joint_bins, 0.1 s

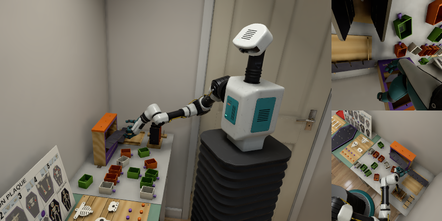R joints -15 50 110 17 -51 -89, 446 -516 134, 69 -68 -24, 23 52 -82, 68, tips 15 5 124, 23 88 125, 6 88 125, -10 40 67, -21 39 59. Torso joints 395. Base. Camera 666 820 831, -31 -87 -39, -95 31 5

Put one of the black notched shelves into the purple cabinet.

128 130 126 131 129 147 181 128 128 128 128 128 128 128 128 128 128 128 128 128 128 128 128 128 128 128
